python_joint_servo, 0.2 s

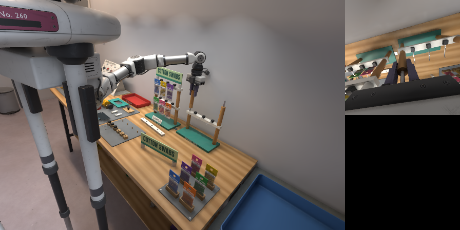R joints -11 101 83 68 82 100 140, 808 -249 1057, 0 0 -100, -31 -95 0, 23. Torso joints 660. Base. Camera -168 -572 1404, 81 37 -45, 46 -88 10
arm.servo_j([-0.191, 1.763, 1.457, 1.183, 1.431, 1.751, 2.443])
arm.gripper.move(0.023)
torso.move(0.660)
base.move(0.000, 0.000, 0.000)

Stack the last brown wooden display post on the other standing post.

arm.servo_j([-0.204, 1.754, 1.455, 1.200, 1.434, 1.738, 2.448])
arm.gripper.move(0.000)
